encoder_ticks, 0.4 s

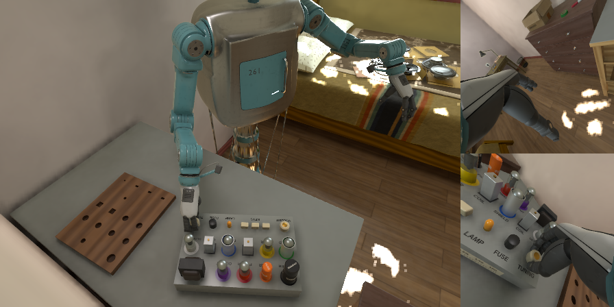R joints -3 13 17 112 0 -75 24, 399 -425 71, 2 0 -100, 81 -58 2, 20, tips 14 29 124, 24 64 126, 6 64 124. L joints -9 55 18 121 51 -74 17, 396 424 206, 0 0 -100, -100 0 0, 96, tips 15 12 123, 21 -106 124, 4 -106 125. Torso joints 436. Base. Camera 863 -517 816, -64 32 -70, 47 88 -3
2017,2198,2241,3323,2047,1196,2326,20,14,29,124,24,64,126,6,64,124,1946,2674,2252,3430,2626,1202,2238,96,15,12,123,21,-106,124,4,-106,125,436,0,0,2048

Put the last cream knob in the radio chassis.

2011,2193,2238,3302,2045,1216,2327,5,17,51,116,22,52,122,6,53,120,1953,2676,2245,3430,2624,1199,2242,96,15,12,123,21,-106,124,4,-106,125,435,0,0,2048
